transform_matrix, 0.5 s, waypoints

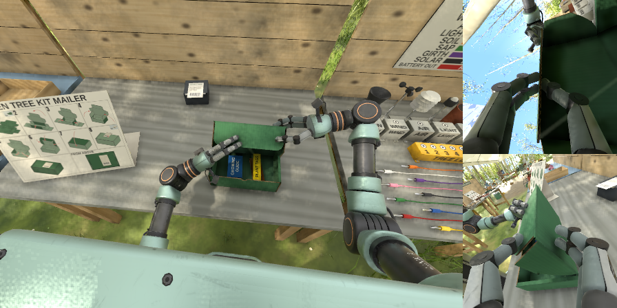R 521 -99 210, -10 94 -32, 96 0 -29, 50, tips 0 -35 145, 12 32 146, -12 32 146. L 474 37 199, 48 -81 35, 59 1 -81, 0, tips 0 8 145, 12 -7 146, -12 -7 147. Base. Head 7 56. Camera 122 8 660, 55 7 -83, 12 -99 0
right matrix: 0.276 0.956 -0.100 0.521 0.337 0.001 0.942 -0.099 0.900 -0.294 -0.322 0.210; gripper: 0.050; thumb: 0.000 -0.035 0.145; index: 0.012 0.032 0.146; middle: -0.012 0.032 0.146
left matrix: -0.647 0.592 0.481 0.474 -0.593 0.006 -0.805 0.037 -0.479 -0.806 0.347 0.199; gripper: 0.000; thumb: 0.000 0.008 0.145; index: 0.012 -0.007 0.146; middle: -0.012 -0.007 0.147
base: 0.000 0.000 0.000
head: 0.120 0.980

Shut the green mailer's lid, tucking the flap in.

right matrix: 0.276 0.956 -0.099 0.522 0.338 0.000 0.941 -0.099 0.900 -0.293 -0.324 0.209; gripper: 0.046; thumb: 0.000 -0.031 0.145; middle: -0.012 0.033 0.147
left matrix: -0.652 0.586 0.481 0.475 -0.591 0.004 -0.807 0.037 -0.475 -0.810 0.344 0.197; gripper: 0.008; thumb: 0.000 0.014 0.145; index: 0.012 -0.013 0.146; middle: -0.012 -0.012 0.148
head: 0.118 0.980
